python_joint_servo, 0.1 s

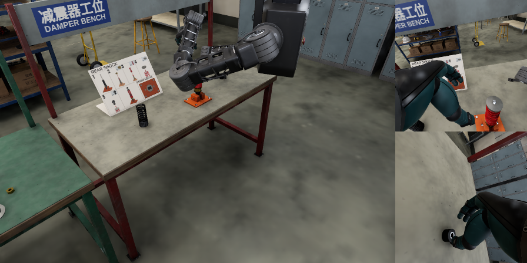R joints 26 34 -21 59 -4 -91 64, 478 -578 887, -47 -15 -87, 31 -95 0, 42, tips 15 20 124, 23 77 125, 6 78 125, -10 40 65. L joints 64 17 -63 108 41 -80 74, 500 -111 1229, -6 -40 -92, -98 19 -3, 76, tips 15 -1 124, 24 -92 125, 7 -93 125, -10 -40 66. Torso joints 520. Base. Camera -116 1250 1748, 31 -74 -60, -93 -37 -3
right.servo_j([0.447, 0.596, -0.370, 1.024, -0.077, -1.587, 1.117])
right.gripper.move(0.042)
right.move_thumb(0.015, 0.020, 0.124)
right.move_index(0.023, 0.077, 0.125)
right.move_middle(0.006, 0.078, 0.125)
right.move_ring(-0.010, 0.040, 0.065)
left.servo_j([1.109, 0.295, -1.098, 1.891, 0.721, -1.395, 1.287])
left.gripper.move(0.076)
left.move_thumb(0.015, -0.001, 0.124)
left.move_index(0.024, -0.092, 0.125)
left.move_middle(0.007, -0.093, 0.125)
left.move_ring(-0.010, -0.040, 0.066)
torso.move(0.520)
base.move(0.000, 0.000, 0.000)

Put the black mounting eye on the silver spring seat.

right.servo_j([0.444, 0.597, -0.369, 1.029, -0.077, -1.587, 1.119])
right.gripper.move(0.052)
right.move_thumb(0.015, 0.014, 0.124)
right.move_index(0.024, 0.080, 0.125)
right.move_middle(0.006, 0.081, 0.125)
right.move_ring(-0.010, 0.040, 0.066)
left.servo_j([1.132, 0.349, -1.033, 1.961, 0.760, -1.484, 1.332])
left.move_thumb(0.015, -0.002, 0.124)
left.move_middle(0.006, -0.093, 0.125)
left.move_ring(-0.010, -0.041, 0.065)
